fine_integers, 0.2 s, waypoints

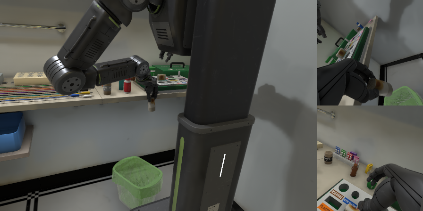R 491 -129 958, 11 40 -91, 99 7 15, 44, tips 13 11 104, 20 68 105, 5 68 105, -8 34 56, -18 33 50. L 308 21 797, 10 -4 -99, -55 83 -9, 16, tips 13 -24 105, 20 -53 105, 5 -52 105, -8 -34 54, -18 -33 49. Base. Camera -524 409 1107, 83 -43 -35, -43 -90 7
49135,-12864,95789,-19435,-21442,-5675,4424,1284,1090,10427,2026,6788,10515,520,6759,10532,-850,3353,5553,-1819,3293,5046,30782,2075,79716,-8821,29291,-992,1581,1279,-2435,10452,2011,-5349,10508,525,-5204,10511,-809,-3408,5415,-1762,-3279,4920,0,0,0

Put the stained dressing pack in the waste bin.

48480,-11772,91124,-19754,-20054,-4346,4401,1286,1153,10455,2024,6793,10512,517,6776,10536,-852,3355,5567,-1784,3293,5086,29055,3551,73671,-11304,28630,-1062,1469,1315,-2602,10427,2027,-5396,10497,523,-5157,10458,-813,-3414,5344,-1720,-3255,4941,-7,-16,-1
